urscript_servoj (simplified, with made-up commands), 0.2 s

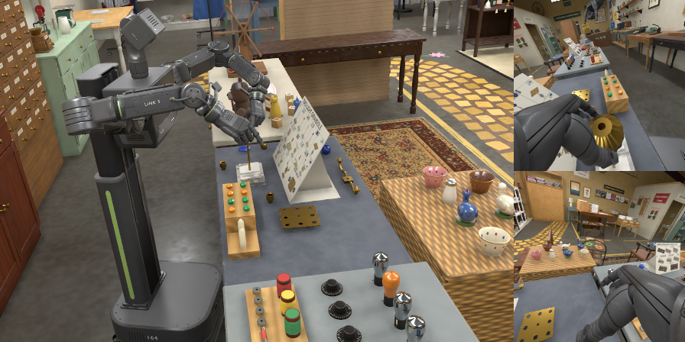R joints 3 112 9 111 99 -49 64, 502 -359 399, 21 44 -87, 90 -44 0, 53, tips 12 -5 104, 12 84 105, 5 37 62, -8 34 55, -18 33 50. L joints 107 67 -117 117 131 -49 -21, 387 157 214, -42 -22 -88, -49 87 2, 38, tips 12 -5 105, 11 -74 105, 6 -38 53, -9 -36 47, -18 -35 43. Torso joints 702. Base. Camera 779 -1612 961, -18 87 -46, 98 17 -7
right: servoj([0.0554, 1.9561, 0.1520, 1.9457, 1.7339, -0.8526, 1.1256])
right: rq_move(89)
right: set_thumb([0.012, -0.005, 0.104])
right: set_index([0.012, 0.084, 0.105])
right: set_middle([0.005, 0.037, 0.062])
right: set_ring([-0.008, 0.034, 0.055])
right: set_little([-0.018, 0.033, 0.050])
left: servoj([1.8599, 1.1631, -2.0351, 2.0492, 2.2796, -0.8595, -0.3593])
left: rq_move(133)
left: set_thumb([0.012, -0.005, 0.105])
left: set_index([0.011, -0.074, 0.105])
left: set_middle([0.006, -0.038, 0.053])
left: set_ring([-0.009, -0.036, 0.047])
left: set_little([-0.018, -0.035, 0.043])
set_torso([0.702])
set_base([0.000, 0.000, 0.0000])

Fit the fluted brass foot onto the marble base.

right: servoj([0.0558, 1.9542, 0.1496, 1.9472, 1.7316, -0.8514, 1.1267])
right: rq_move(88)
right: set_index([0.012, 0.083, 0.105])
right: set_middle([0.005, 0.037, 0.061])
right: set_little([-0.018, 0.033, 0.049])
left: servoj([1.8322, 1.1598, -2.0384, 2.0442, 2.2698, -0.8414, -0.3753])
left: rq_move(182)
left: set_thumb([0.015, -0.037, 0.099])
left: set_index([0.015, -0.043, 0.100])
left: set_ring([-0.009, -0.035, 0.047])
set_torso([0.703])
set_base([0.000, 0.000, -0.0001])
